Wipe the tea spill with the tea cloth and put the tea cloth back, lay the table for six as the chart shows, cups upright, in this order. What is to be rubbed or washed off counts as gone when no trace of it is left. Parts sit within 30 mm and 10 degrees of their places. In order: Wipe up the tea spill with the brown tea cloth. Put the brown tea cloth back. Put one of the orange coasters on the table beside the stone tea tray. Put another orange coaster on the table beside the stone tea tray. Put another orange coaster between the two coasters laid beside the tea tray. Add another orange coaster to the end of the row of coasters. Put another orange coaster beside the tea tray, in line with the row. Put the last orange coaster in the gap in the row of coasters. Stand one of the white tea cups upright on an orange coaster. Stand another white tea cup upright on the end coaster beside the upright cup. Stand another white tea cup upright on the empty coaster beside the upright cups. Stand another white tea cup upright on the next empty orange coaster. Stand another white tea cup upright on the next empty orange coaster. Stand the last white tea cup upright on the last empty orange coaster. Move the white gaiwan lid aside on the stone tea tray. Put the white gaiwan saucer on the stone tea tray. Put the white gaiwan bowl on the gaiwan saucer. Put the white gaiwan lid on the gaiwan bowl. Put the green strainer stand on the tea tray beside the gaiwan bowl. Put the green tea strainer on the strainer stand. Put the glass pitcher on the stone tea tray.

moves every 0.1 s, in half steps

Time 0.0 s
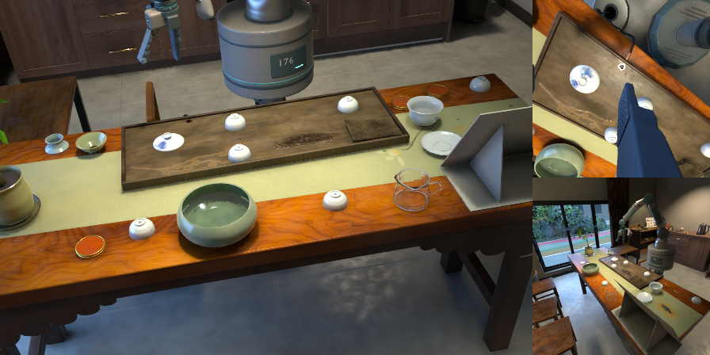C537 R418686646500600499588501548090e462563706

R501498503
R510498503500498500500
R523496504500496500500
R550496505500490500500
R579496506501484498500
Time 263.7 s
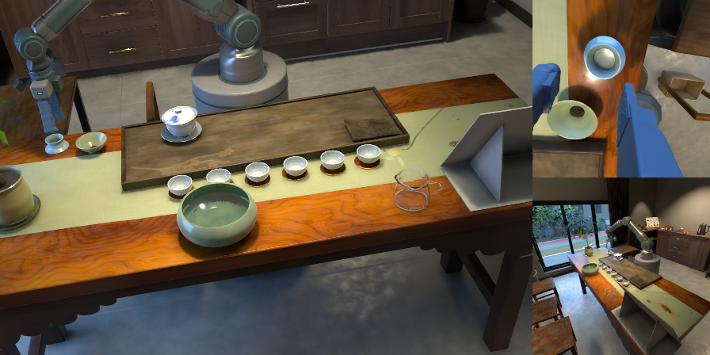C537 R322726637501600505500495600070e398622674

R482502502
hold
hold
hold
R500498502
R496500502
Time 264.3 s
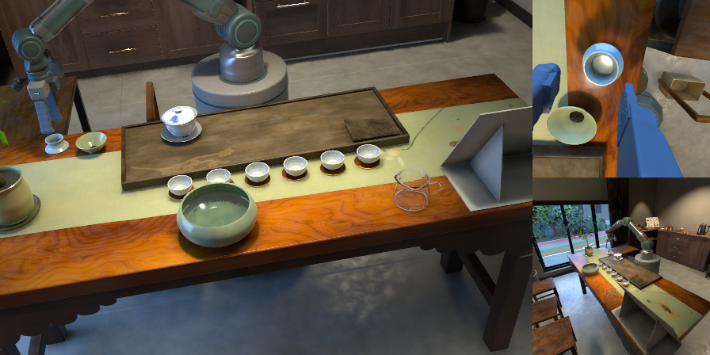C537 R320726637500600505501495600070e397623674

R488506500
R486524498
R486548500
R492562500
R498558500
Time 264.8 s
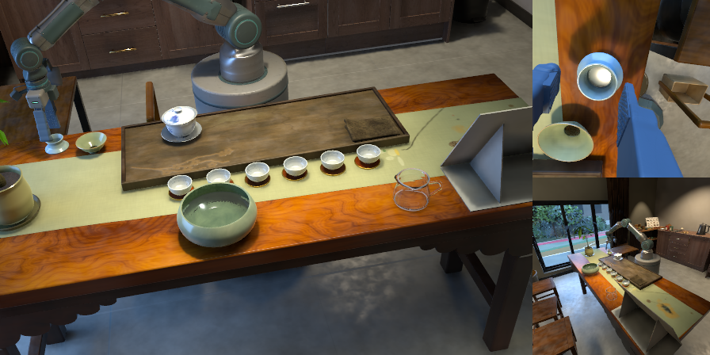C537 R317735637501600505501495600070e392629673

R502542498
R502524498
R502508498
hold
hold
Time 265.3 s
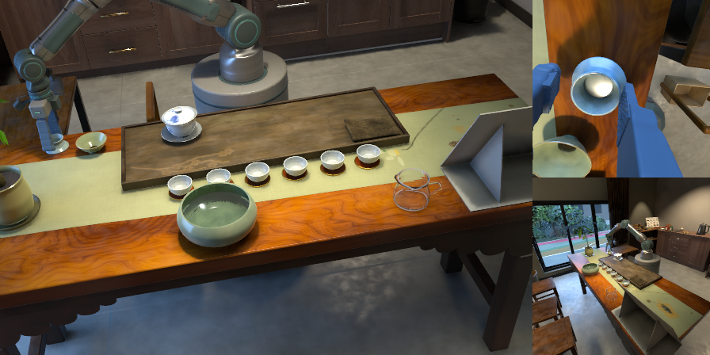C537 R317741636500600505501495600070e391632671

hold
R500498502500500500473
hold
hold
hold
hold
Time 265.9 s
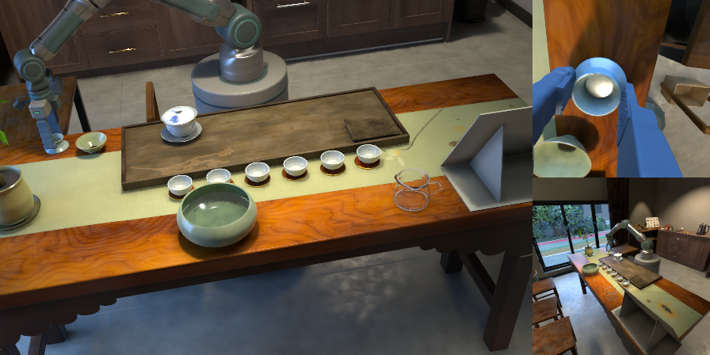C537 R317741636500600505501495600054e391632671

R502498500
R502496500
R502490500
R502480502
R502466502
R500462502
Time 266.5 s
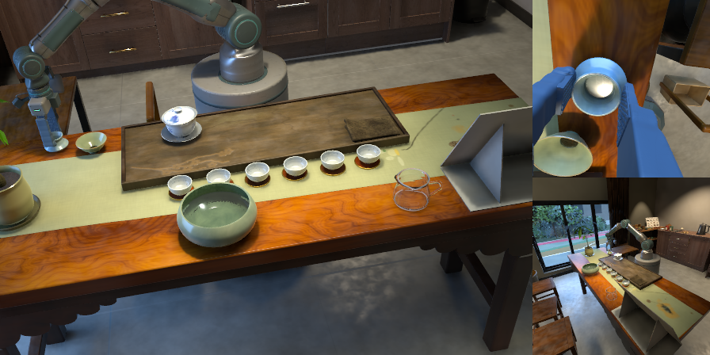C537 R317738636500600505501495600054e392630672

R500466500
R500478500
hold
hold
R502498502
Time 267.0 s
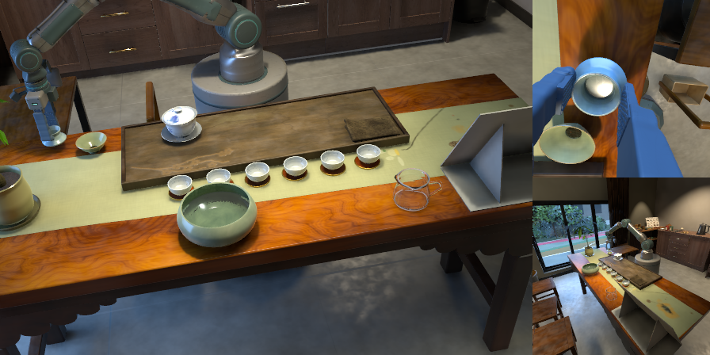C537 R317734636500600505501495600054e393629672

hold
R502494502
R500482502
R504464500
R518446494500498500500
R536438486500492500500
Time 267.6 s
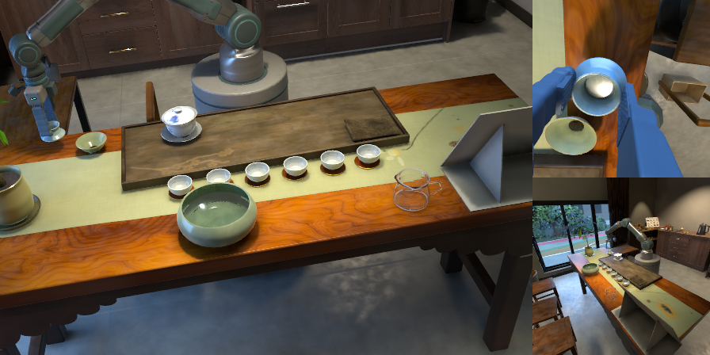C537 R318728636500600505501495600054e395626673

R566450474500484500500
R593468463500480498500
R614486455500476498500
R621492452500474500500
R623496451500472500500
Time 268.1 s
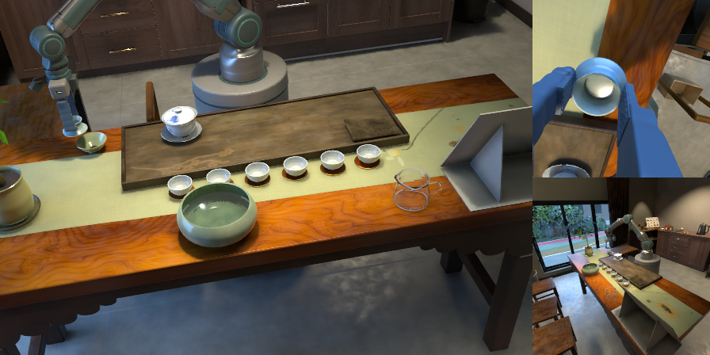C537 R341721626499600505483495598054e410614671

R622496453500472498500
R622496452498472498500
R622496451499474498500
R622496452499474497500
R619498454499474497500
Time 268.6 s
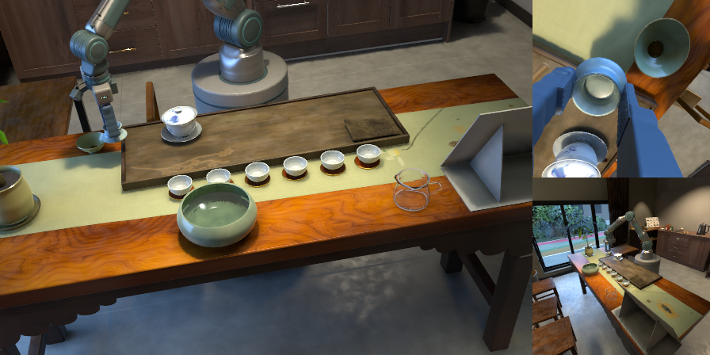C537 R371721614498600505460494592054e427606669

R619498454499474497500
R619498454498474499500
R617504455498474499500
R605514459499476497500
R578534471499484497500
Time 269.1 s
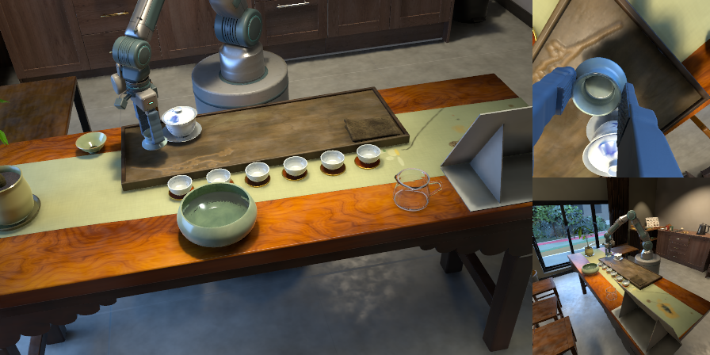C537 R400722602497600504441494580054e439603666

R549550482500490497500
R523554493
R508544496498498499500
R502526501
R500510503
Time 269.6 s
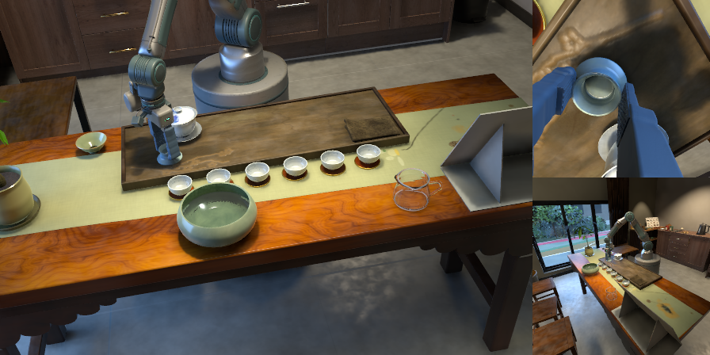C537 R406733599498600504437495577054e439606659

hold
R500498503500500500516
R500498503
hold
hold
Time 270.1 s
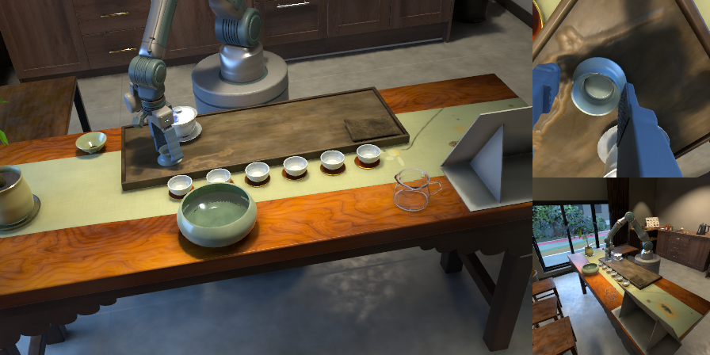C537 R406734599498600504437495577070e439606659

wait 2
R500494503
R499488504
R499476504
R496462505
R493446505502500501500
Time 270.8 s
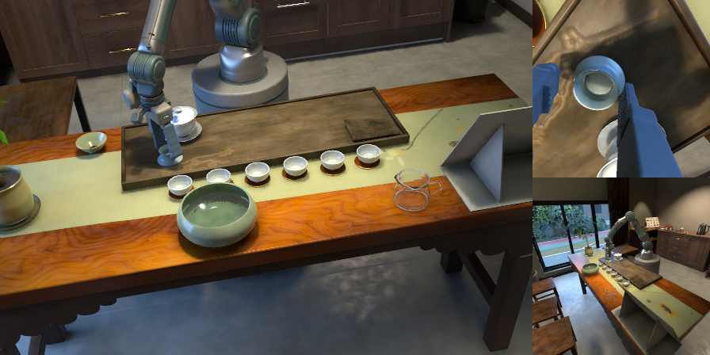C537 R406731599497600504437495577070e440605661

R486438504503502503460
R464444509509504508460
R438458516518506512460
R410478523526508518500
R392490524533510523472
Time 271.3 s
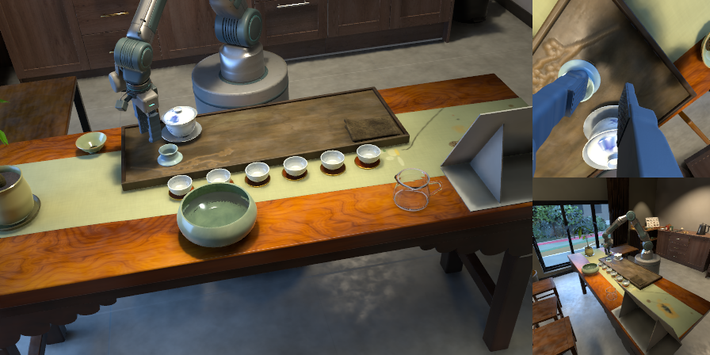C537 R394719602490598515441482579031e438605662

R378496528536512525500
R374496530538512525500
R376500531538510526500
R386506528536510526500
R410522523527508522500
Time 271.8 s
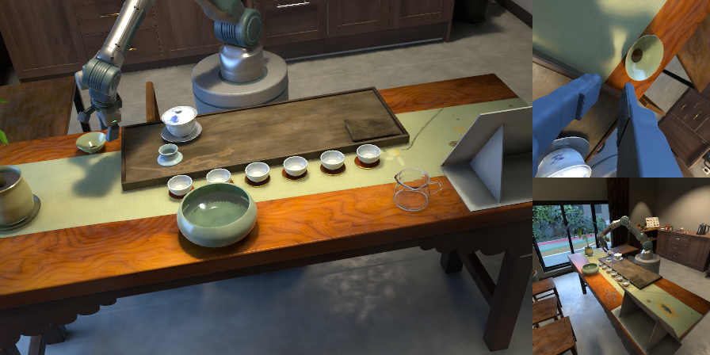C537 R365719609475585546455448573026e426619649

R436534517520506517500
R465538512
R485532506504500505500
R497516505
hold
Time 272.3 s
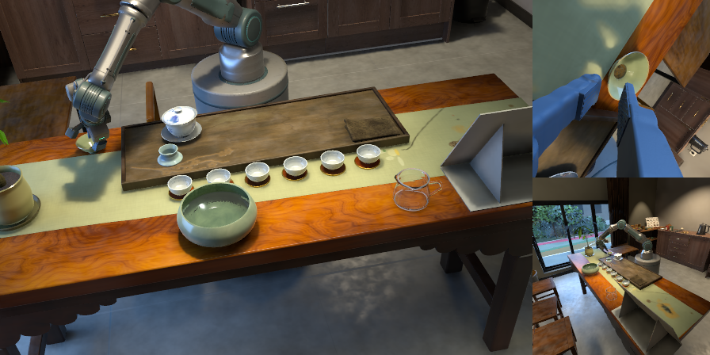C537 R355727611471579554462438569026e420628643

hold
R502498501
hold
R500504504
R496512507
R490526513
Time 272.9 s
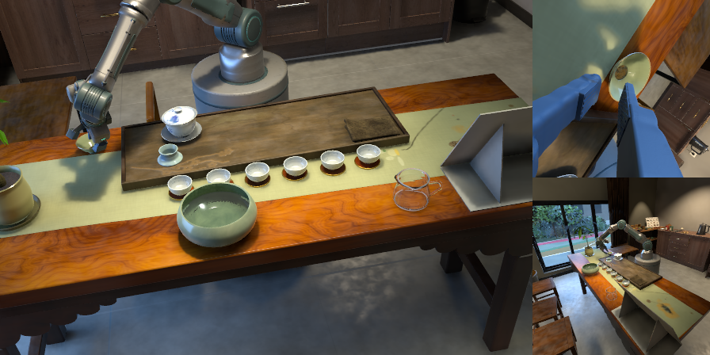C537 R355728611470579554462438569026e420628643

R485542519
R483550522
R486548522
R491534516
R497520510
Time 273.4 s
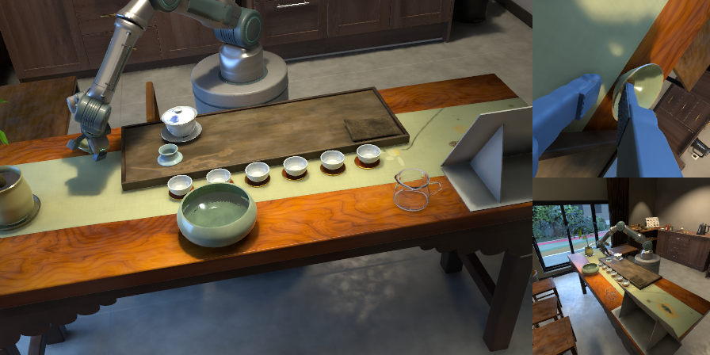C537 R352739615471579554462438568026e415633642

R500508504
hold
hold
hold
R501498503500500500474
hold
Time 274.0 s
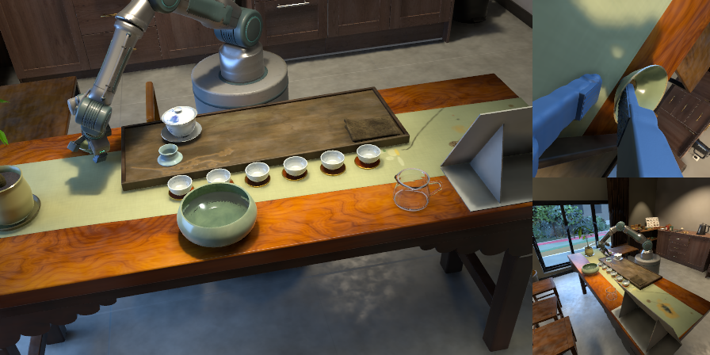C537 R351741616470579554462438569026e415633642

hold
hold
hold
hold
R499494502
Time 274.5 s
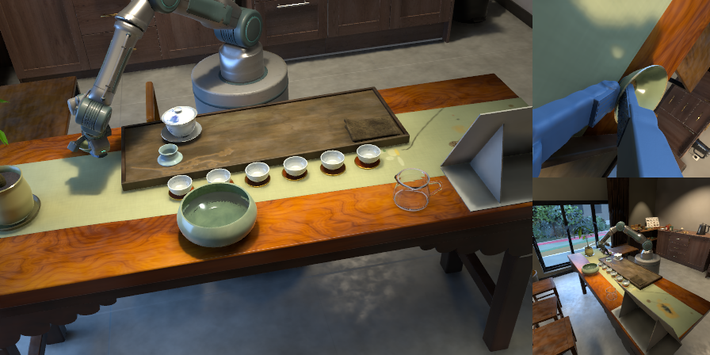C537 R351741616470579554462438569005e415633642

R499490502
R501480503
R502466501
R502462501
R500466500
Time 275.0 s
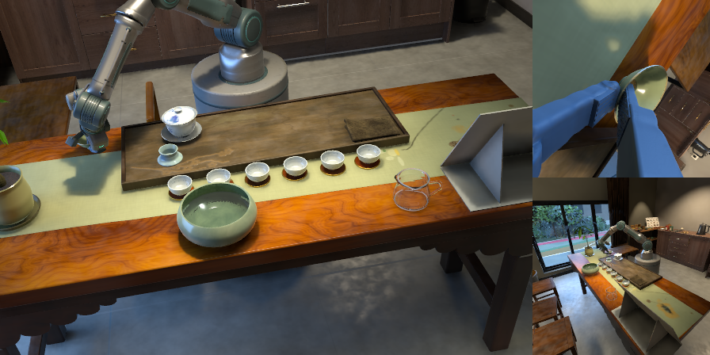C537 R351737616470579554462438569005e416631643

R501480503
R501490503
hold
R501496503
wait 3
R501482503
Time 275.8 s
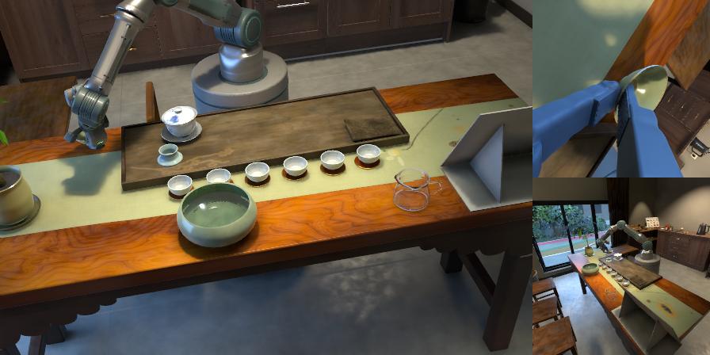C537 R351733616470579554462438569005e417630644

R502462501
R504432500500498500500
R514416496
R536418489500492500500
R563438479502486501500
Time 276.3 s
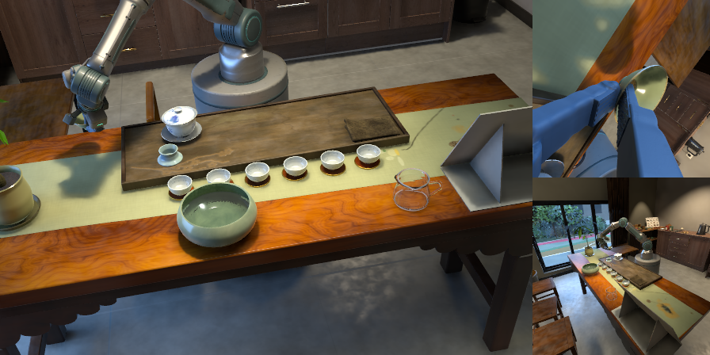C537 R356717614468579553459439567005e422622648

R592464466502478501500
R610484459500476500500
R618496458500474500500
R617498459501474498500
R618498456500472497500
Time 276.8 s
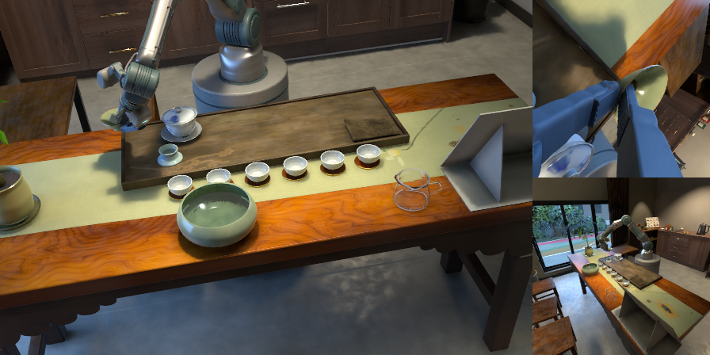C537 R381714604457578546447437557005e439614648

R622498455499472499500
R621498455499474499500
R618502458499474498500
R601512463500478497500
R579524473499482498500
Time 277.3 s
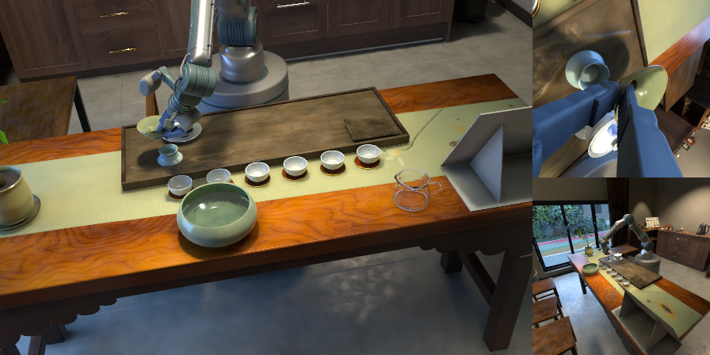C537 R412716592448578534434438542005e455611647

R548528482499490498500
R524526492499494498500
hold
R501504502
hold
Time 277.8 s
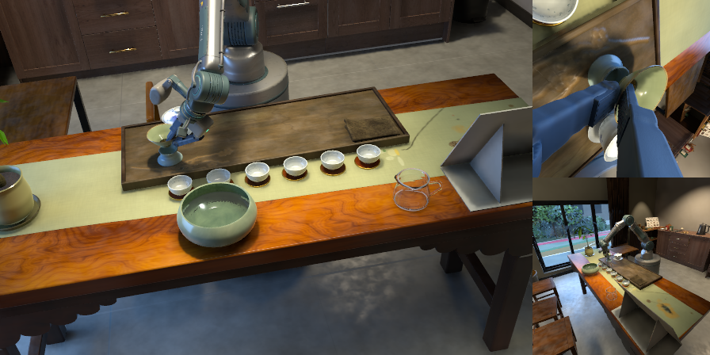C537 R416721590447579532432438540005e458613645

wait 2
R502500503
R505506504499500498500
R508514505
R508520505501500497500
R506522503501500497500
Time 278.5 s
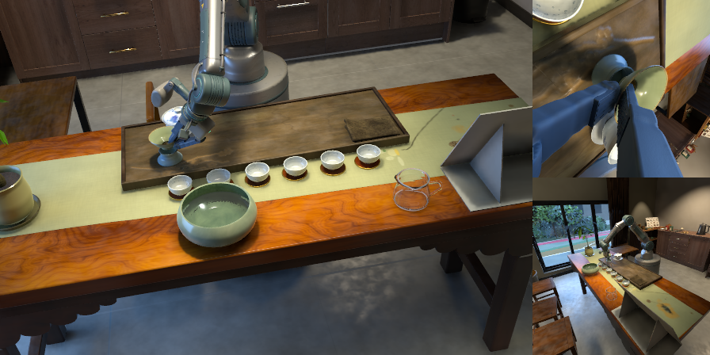C537 R417723591448579532432439540005e458614644

R504520502499500498500
R501512502
R501504502
hold
R501498502500500500520
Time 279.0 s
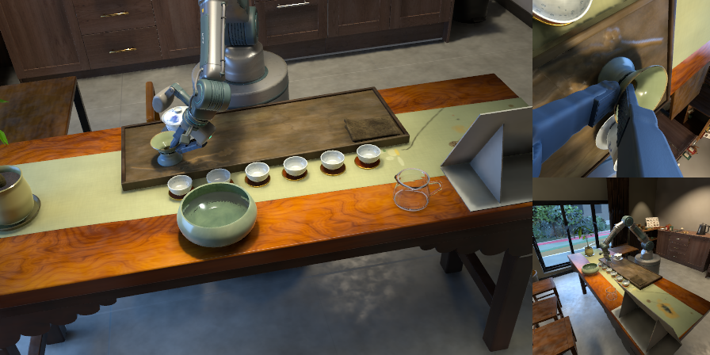C537 R417727591449580532431440540005e458615642

hold
hold
hold
hold
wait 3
R500496504
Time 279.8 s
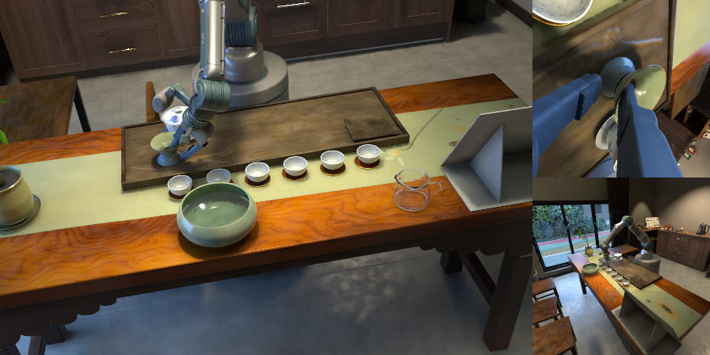C537 R417727591449580532431440540026e458615642

hold
hold
hold
R503492501
R504486500
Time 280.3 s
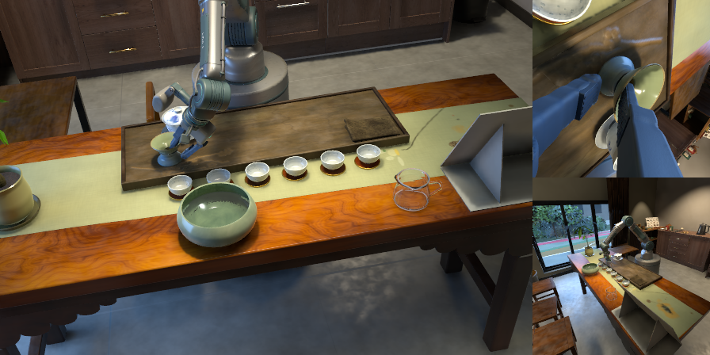C537 R418726591449580532431440540026e458615643

R510468497
R519454493499502498540
R539442487497506499540
R559444482496512500540
R586458476492524498540
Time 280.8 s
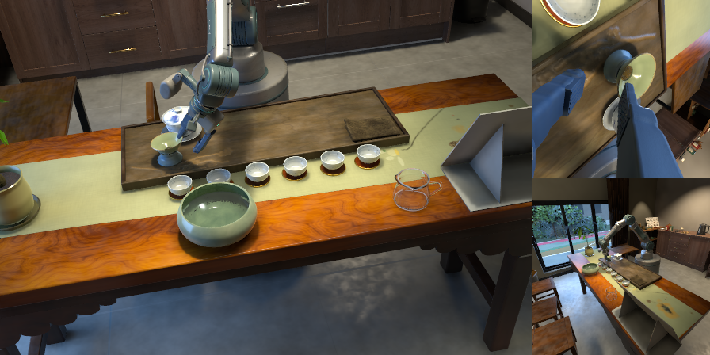C537 R425716588450581532432441544045e461612646

R604478474491534496540
R619494475489540495525
R628500474486544496500
R633504475485546495500
R633504473484546494500
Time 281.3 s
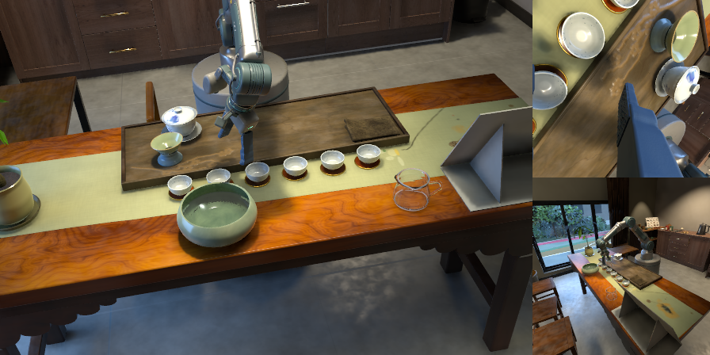C537 R457714580466586538453450572090e470617641

R631504473485546493500
R627504474486546493500
R629506473485546494500
R633504472485546493500
R634504471484546492500
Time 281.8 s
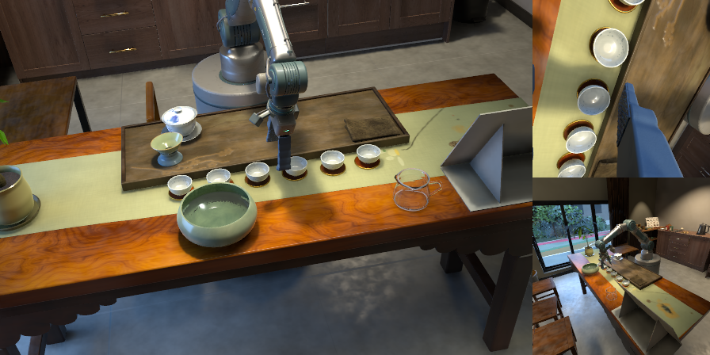C537 R490715572485592536483462591090e480623636

R632504471483546493500
R629504471483546493500
R630504469485546492500
R629504469484546492500
R630504469484546493500
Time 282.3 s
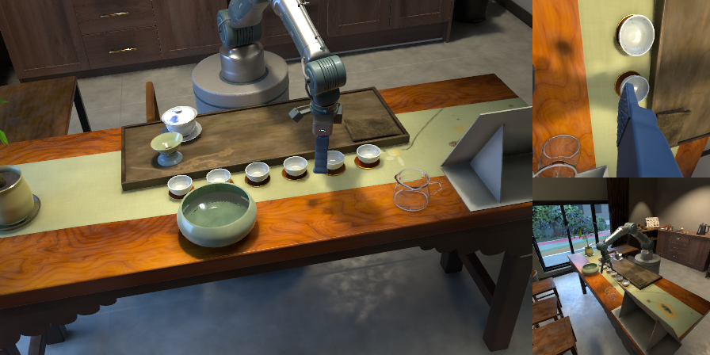C537 R522716564501597526518474595090e490629634

R633504470483546494500
R632504469484546493500
R630504467483546493500
R627504467484546493500
R628504467483546493500
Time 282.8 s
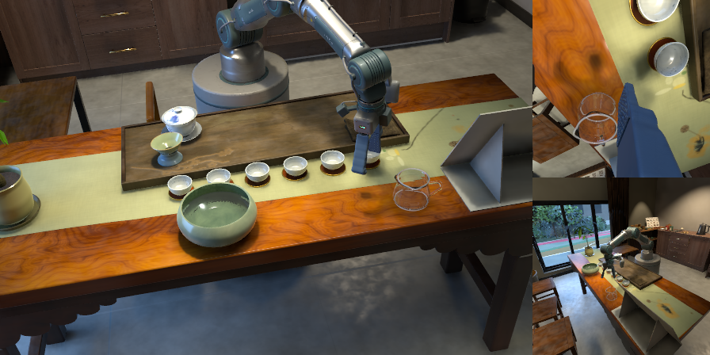C537 R555717556512599511553484583090e503637633

R627504467484546493500
R618502469484542494500
R604502472485538494500
R577502480487528495500
R549502486491518495500
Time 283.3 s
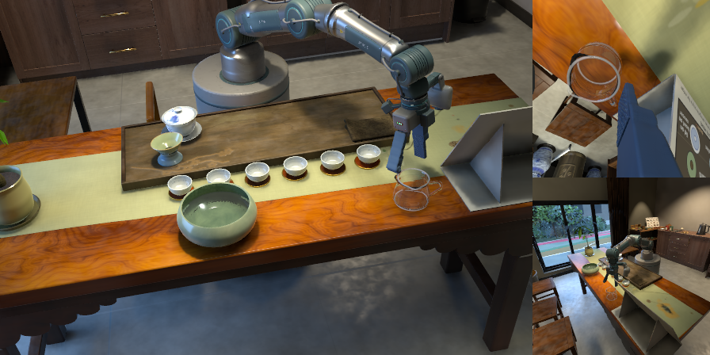C537 R580717549516599496576490564090e516653631

R522500493495508496500
hold
hold
hold
hold
hold
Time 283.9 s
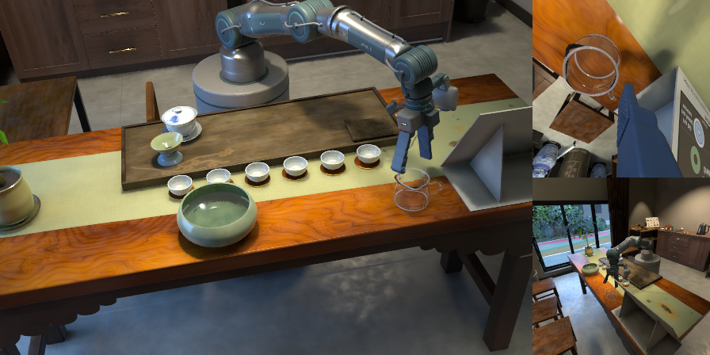C537 R582718548518598494577490563090e518656631

R495498503
hold
R495498503
hold
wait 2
R499506502500502500500
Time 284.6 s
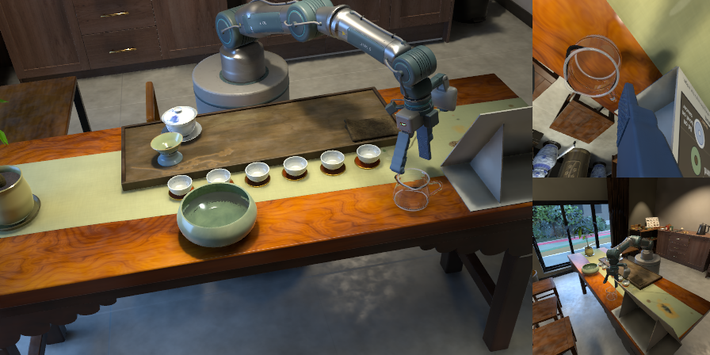C537 R582718548518598494577490563090e517655631

R503516500
R504540498500504500500
R506556499
R502560501
R500548500
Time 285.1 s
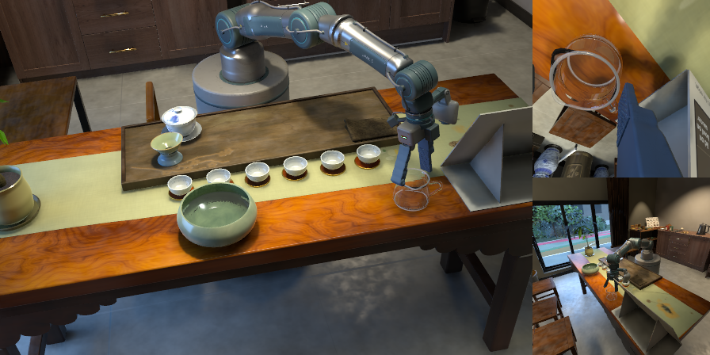C537 R583728547517598494578490561090e519660630

R497528500
R494514501
hold
hold
hold
R498498503500500500472
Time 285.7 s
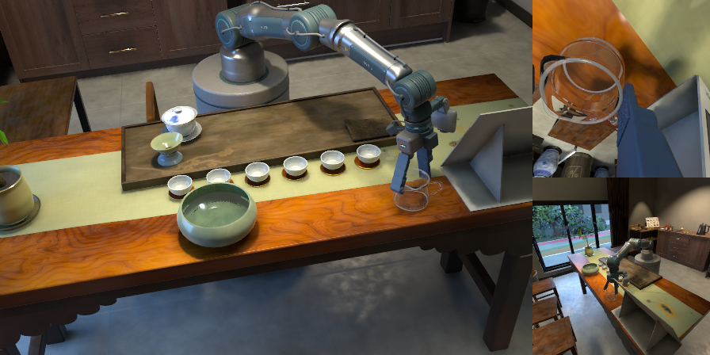C537 R583733547518598494578490561090e519661629

hold
hold
R498496503
hold
hold
R498494503
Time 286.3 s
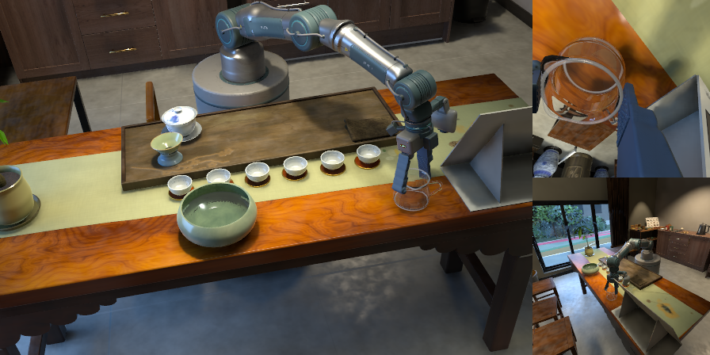C537 R583733547517598494578490561083e519661629

R498490503
R498478503
R498464503
R498460503
R498466503
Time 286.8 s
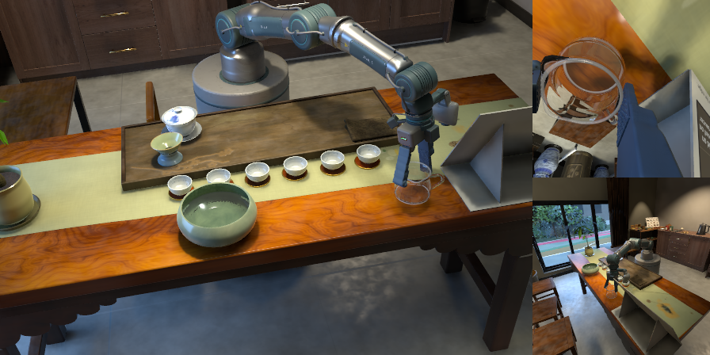C537 R583727547518598494578490561083e519661630

R498478503
hold
hold
hold
R483494502
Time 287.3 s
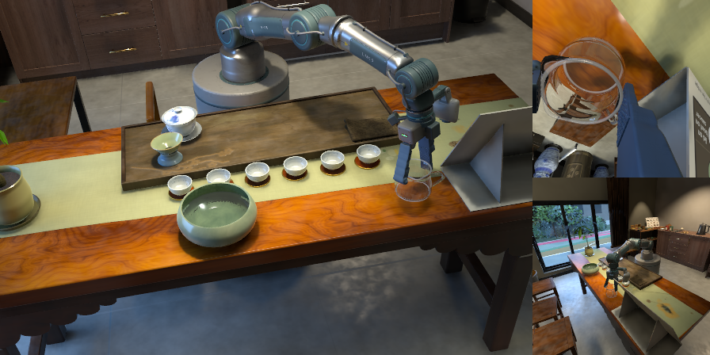C537 R583725547518598494578490561083e519661630

R469490501500498500500
R444482500502496501500
R426480504504494501500
R408478507504494501500
R399476514504494501500
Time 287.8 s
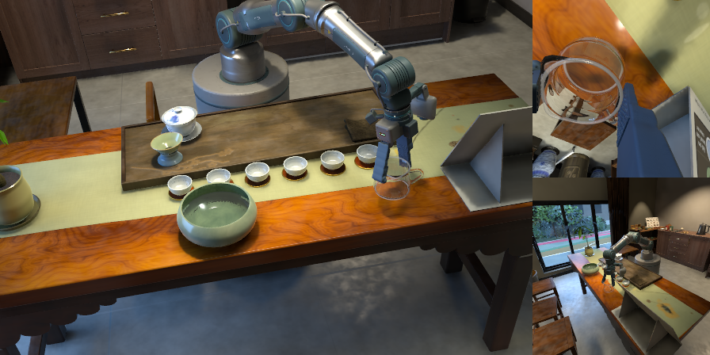C537 R567722547518598497576488564083e511647631

R398476520504496501500
R402476527503496500500
R405476535503494500500
R405474543502494501500
R408474547502494501500
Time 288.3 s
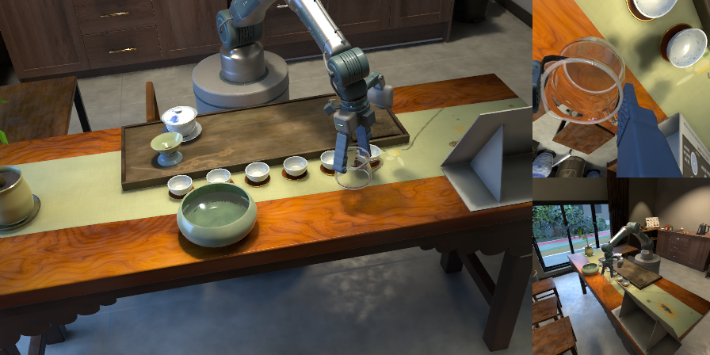C537 R543717555518598499573487567083e496627638

R414476551500496500500
R418478557500496500500
R417480563500496500500
R420484568500494500500
R425486570
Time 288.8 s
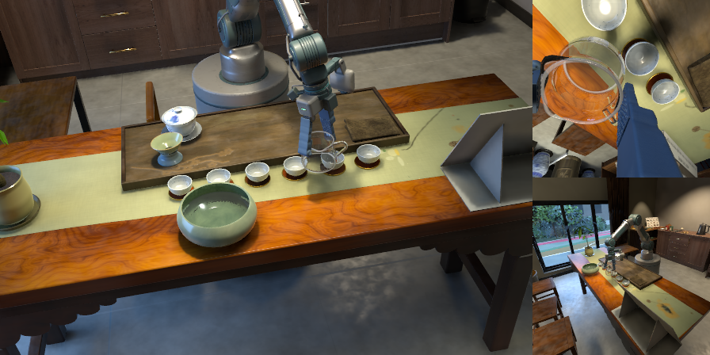C537 R522713570520598499570486571083e484611650

R429490573499496501500
R430492577499496501500
R432496579499496501500
R437498582499496501500
R441500585
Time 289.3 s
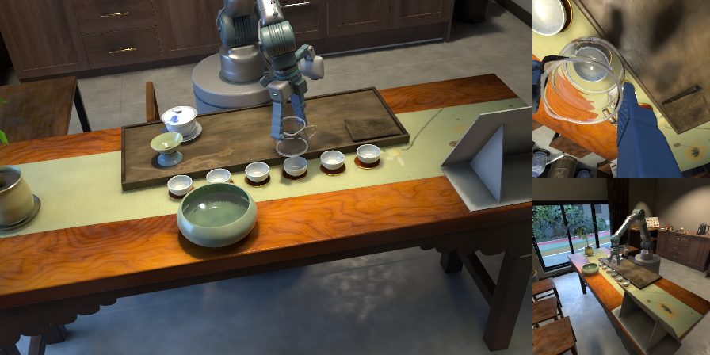C537 R505713589520598498567488573083e475600666

R443502588500496500500
R445504588500496500500
R448506587500496503500
R451508591500498503500
R453510594500498503500
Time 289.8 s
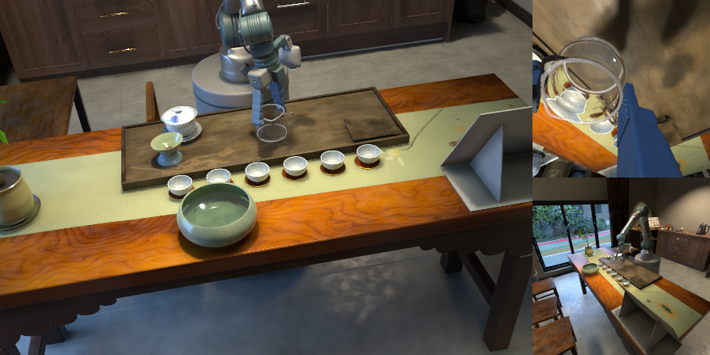C537 R492715611520598497566489575083e468593683

R457514593499498501500
R463516587499496501500
R470526575
R478534559
R486536536
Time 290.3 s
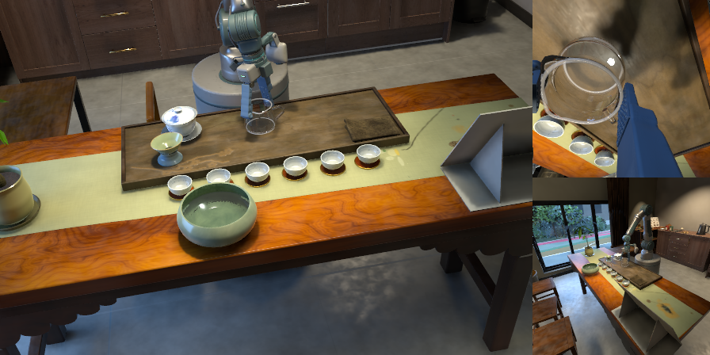C537 R484722629519598497564490576083e465590696

R493530517
R497518505
R500508503
hold
R501500502498500501510
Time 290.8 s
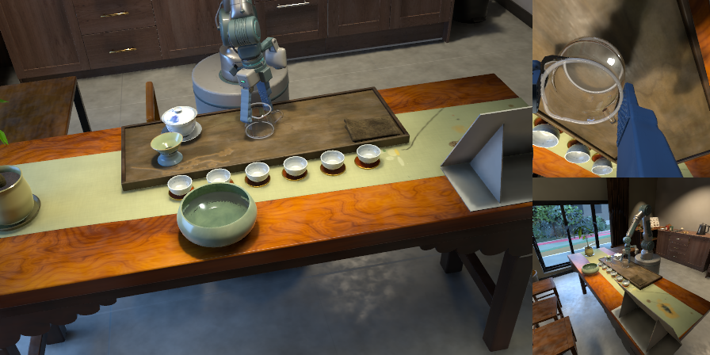C537 R484726630519598497564490576083e466591693

hold
hold
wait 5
R501496502
hold
R501498502
